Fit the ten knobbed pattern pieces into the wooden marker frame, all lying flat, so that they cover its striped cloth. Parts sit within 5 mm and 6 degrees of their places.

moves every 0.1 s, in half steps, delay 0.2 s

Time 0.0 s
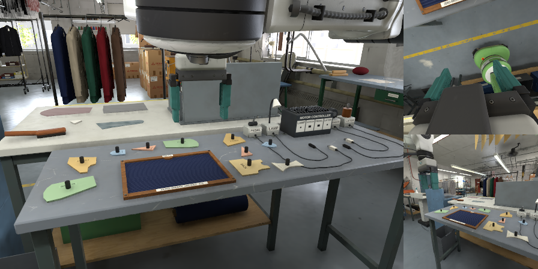C519 R500540390500600500596500526094e503489307

hold
B502502501
B509507504
B517513508
B525520511
B531525514
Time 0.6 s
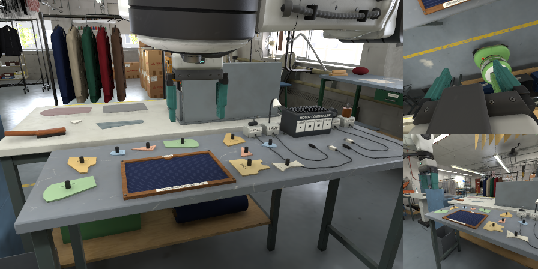C519 R495540391500600500596500528094e499489309

B535529516
B537531517
B538531517
B537530517
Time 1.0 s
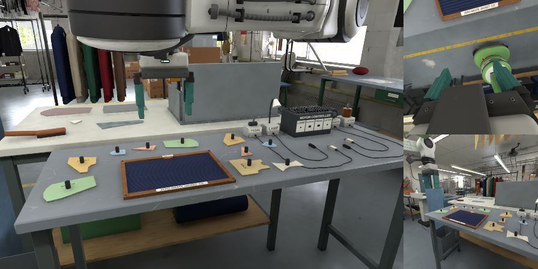C519 R475540397500600500595500532094e482489316

B535528516
B530524514
B523518510
B514512507
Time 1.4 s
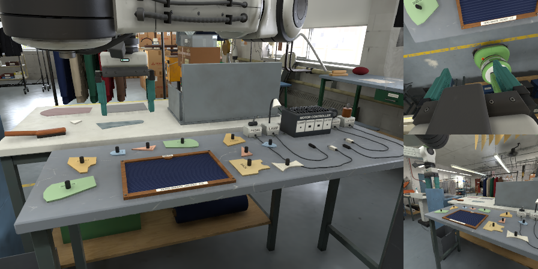C519 R454540403500600500593500537094e466489321

B506506503
hold
hold
hold
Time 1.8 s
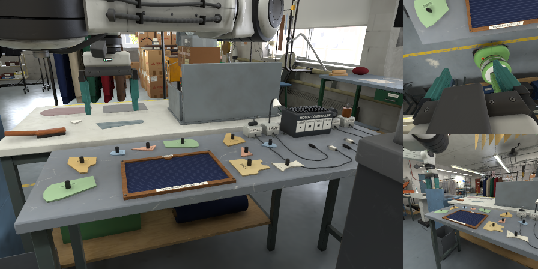C519 R448540404500600500593500538094e461489323

hold
R494504502500498500460
R486514508500498500460
R464536519500494500460
R447556528500490500500
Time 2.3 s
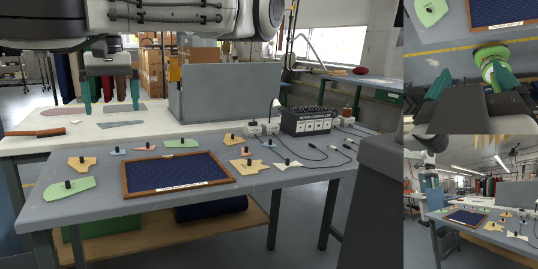C519 R447540404500600500592500539094e460490323

R432576534500488500460
R426590536500486500460
R423598539501486502500e469554547
R423600539501486502500e471552551
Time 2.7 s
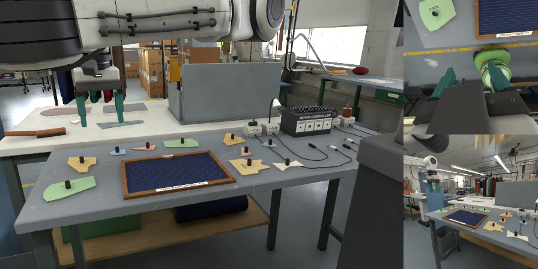C519 R436553410501600500589500545065e454499331

R422600538501486502500e472550554
R422602538501486502500e474548558
R421600538501486502500
R423596539501484502500
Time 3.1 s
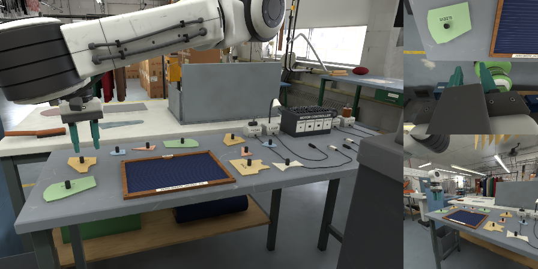C519 R419575418501600500584500554038e448510343

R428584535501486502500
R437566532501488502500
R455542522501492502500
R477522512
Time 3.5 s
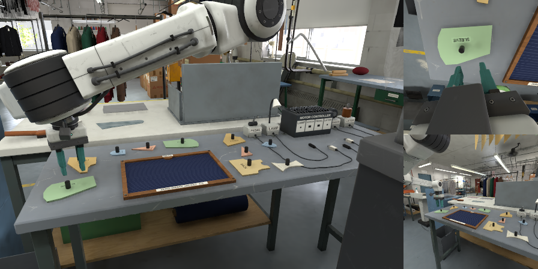C519 R404594425501600500578500562038e443519357

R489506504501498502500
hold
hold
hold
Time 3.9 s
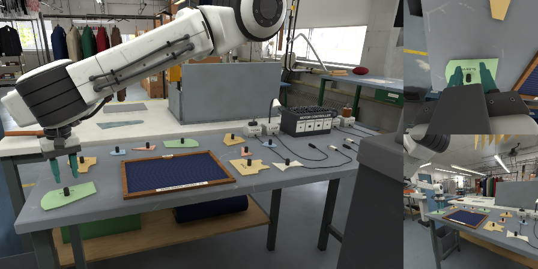C519 R399598427500600500576500565038e443521360

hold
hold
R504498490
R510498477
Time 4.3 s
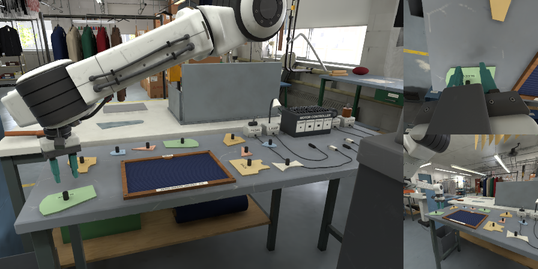C519 R399598428500600500576500565038e443521360

R519498451e518494454
R526500436
R523500444
R514500464
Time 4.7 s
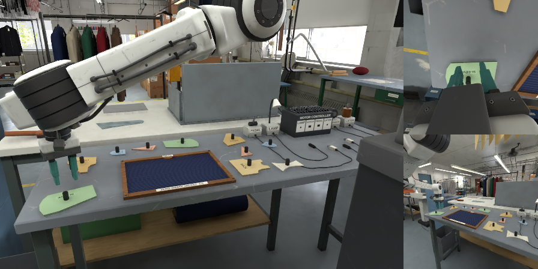C519 R401598423500600500576500565038e445520355

R507500484
R502498495499500498500
hold
hold
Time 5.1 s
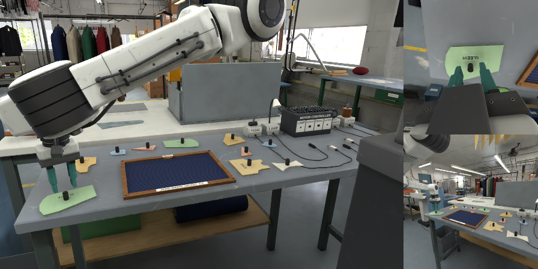C519 R405598414500600500576500565038e449520347

R502504495
R503510490
R503518492
R502522495
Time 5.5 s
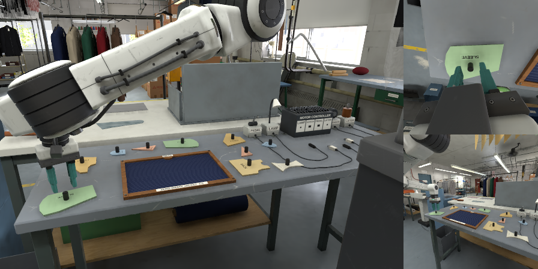C519 R405599413500600500576500565038e449521347

R501524497
R502520499500500500462
R500514500
R500508500
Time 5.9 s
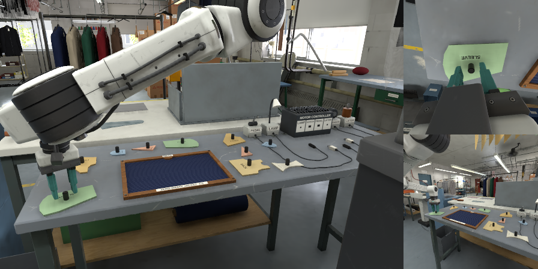C519 R405603412501600500576500565038e450523347

hold
hold
hold
hold
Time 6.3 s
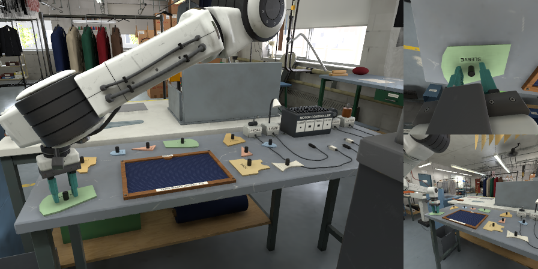C519 R405605412500600500576500565033e451524347

hold
hold
hold
R500484500500502500500
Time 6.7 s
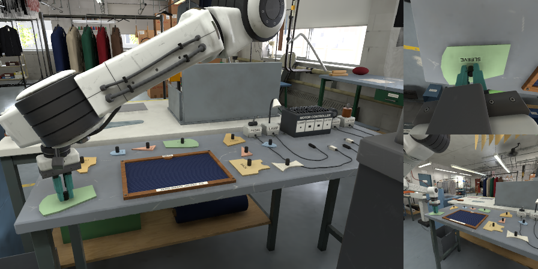C519 R405605412500600500576500565014e451524347

R503466503500506500500
R516448507500524500500e490464487
R529440512500548500500
R544450519500576500500
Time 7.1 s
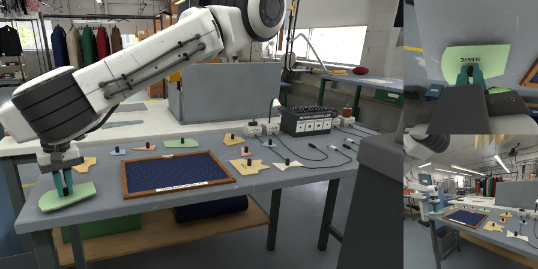C519 R406599413500600500581500559014e450520346

R555468525500594500500
R561486529500604500500e489470500
R561494529499608498500
R563498529499608498500
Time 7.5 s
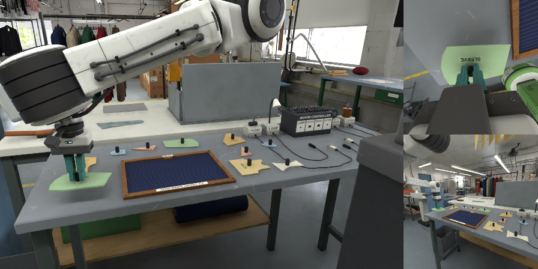C519 R417591418500600500600500499014e448513344

R563500529500608500500
R562500527500608500500e483476517
R561498529499608498500e477470524
R563498529499608498500
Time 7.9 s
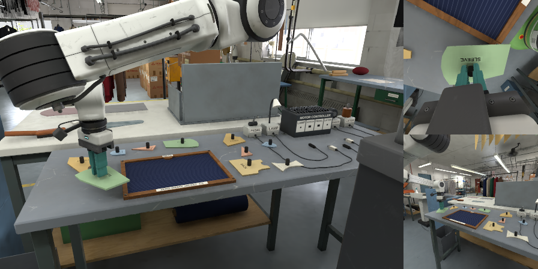C519 R430592424499600499570500428014e445508347

R563500529502608499500
R563500529502608499500
R561500529499608498500
R563508529499608498500
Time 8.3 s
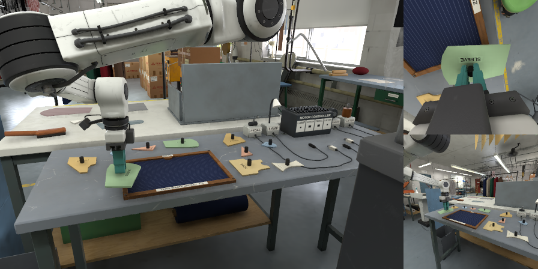C519 R443592430499600500498500400014e440504353

R561518527500606500500
R558530526502598499500
R550536523501586497500
R536532514499560498500
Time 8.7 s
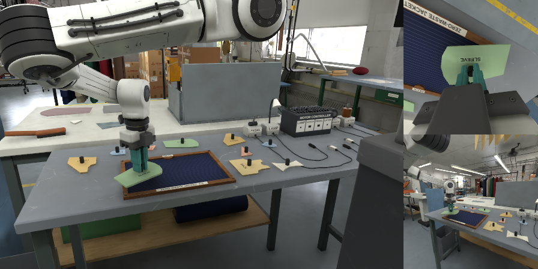C519 R455594435499600500435499424014e436502361

R518524508500532500500
R508512503500512500500
R503504501
hold
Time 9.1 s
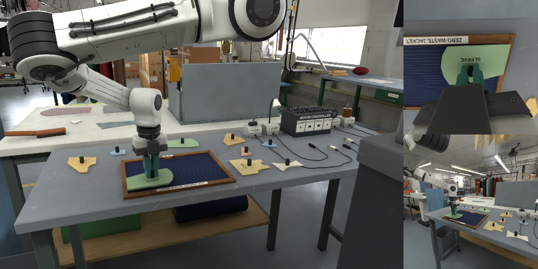C519 R461601438500600500412500453014e434504371

hold
R500502500502500499500
R501506502503500501500
R501508502
R500510500
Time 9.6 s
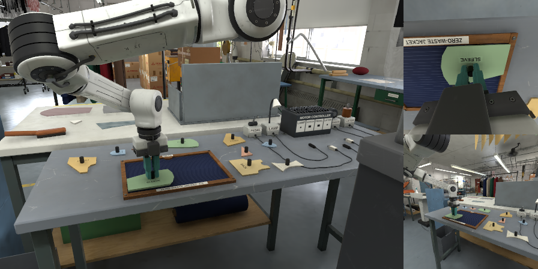C519 R461602439500600501411500453014e434504370

R500510500
R500506500
R500502500
hold
